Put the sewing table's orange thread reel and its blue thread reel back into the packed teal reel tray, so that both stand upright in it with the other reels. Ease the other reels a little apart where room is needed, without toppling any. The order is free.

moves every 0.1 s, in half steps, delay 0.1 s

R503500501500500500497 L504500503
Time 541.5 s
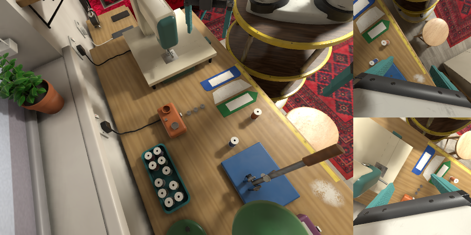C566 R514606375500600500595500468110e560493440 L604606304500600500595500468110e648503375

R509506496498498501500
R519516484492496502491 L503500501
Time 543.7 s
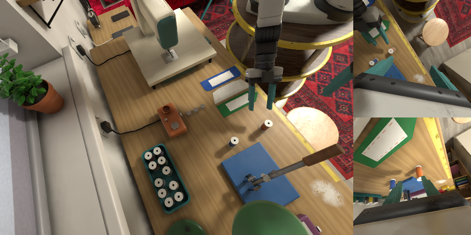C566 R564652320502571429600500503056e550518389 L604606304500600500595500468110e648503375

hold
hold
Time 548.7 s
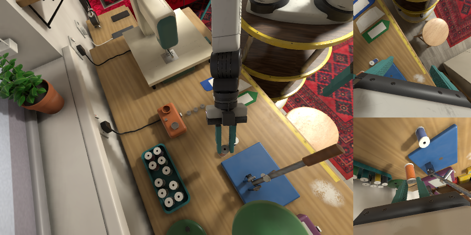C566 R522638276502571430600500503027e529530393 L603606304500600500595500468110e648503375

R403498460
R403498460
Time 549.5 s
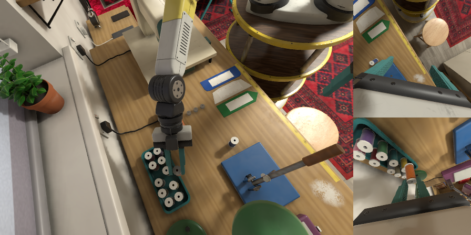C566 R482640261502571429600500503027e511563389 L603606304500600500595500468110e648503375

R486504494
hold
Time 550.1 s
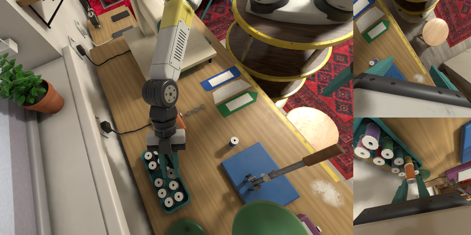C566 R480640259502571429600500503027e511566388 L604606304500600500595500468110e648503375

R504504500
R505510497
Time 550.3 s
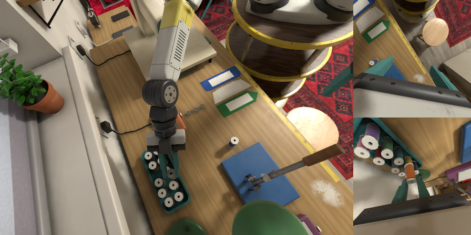C566 R480641259502571429600500503027e512566388 L604606304500600500595500468110e648503375

R505518497
R503520501
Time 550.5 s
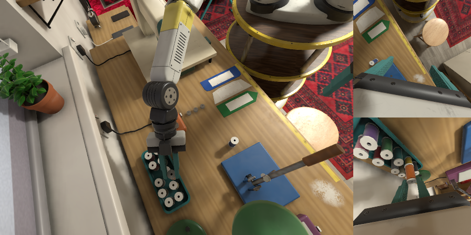C566 R480643258502571429600500503027e512568387 L604606304500600500595500468110e648503375

R501522502
R498522501
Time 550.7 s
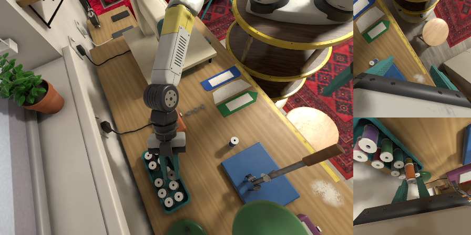C566 R480645258502571429600500503027e512569387 L603606304500600500595500468110e648503375

R498522501
R497522499
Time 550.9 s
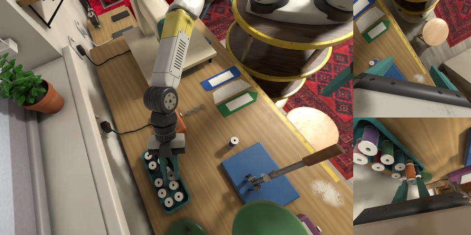C566 R479648258502571429600500503027e512573386 L603606304500600500595500468110e648503375

R499520498
R502518499
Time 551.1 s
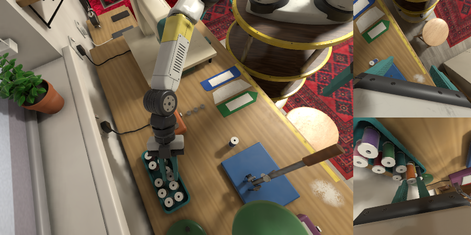C566 R478651257502571429600500503027e512576384 L603606304500600500595500468110e648503375

R501514497
R503512496
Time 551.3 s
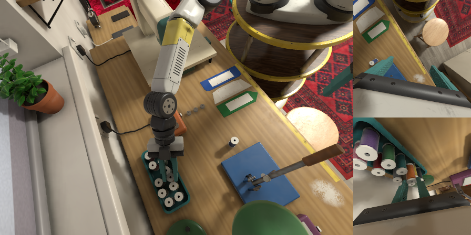C566 R478653257502571429600500503027e513578384 L603606304500600500595500468110e648503375

R505506493
R506500495
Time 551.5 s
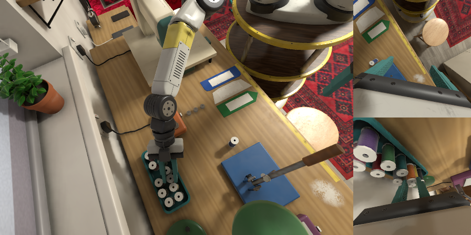C566 R477654256502571429600500503027e513579383 L603606304500600500595500468110e648503375

R508498498
hold
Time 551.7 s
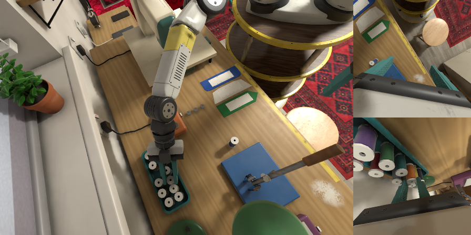C566 R478654255502571429600500503027e514581382 L603606304500600500595500468110e648503375

hold
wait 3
R504494505
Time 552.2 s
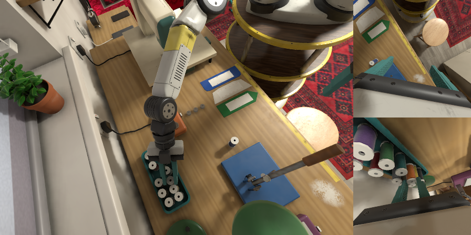C566 R478654255502571429600500503027e515581381 L603606304500600500595500468110e648503375

hold
hold
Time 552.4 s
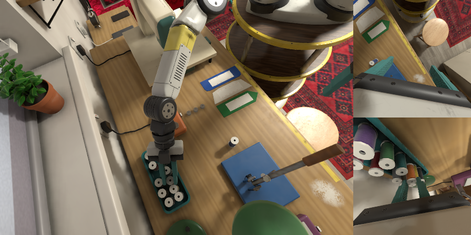C566 R477653254502571429600500503027e515581381 L603606304500600500595500468110e648503375

hold
R508502507
R508506512
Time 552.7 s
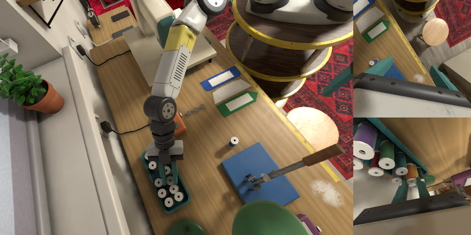C566 R477653254502571429600500503027e515581381 L603606304500600500595500468110e648503375

R507508510
R507508505
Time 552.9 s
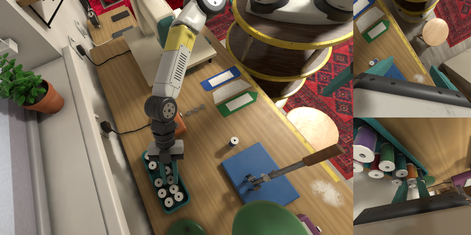C566 R477655255502571429600500503027e514581382 L603606304500600500595500468110e648503375

R509510505
R507508505
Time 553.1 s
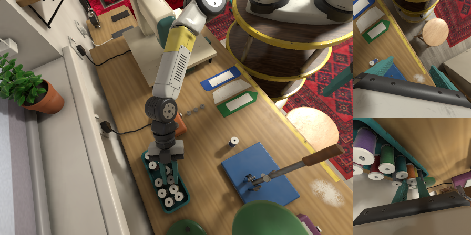C566 R478656255502571429600500503027e514581382 L603606304500600500595500468110e648503375

R505504506
hold
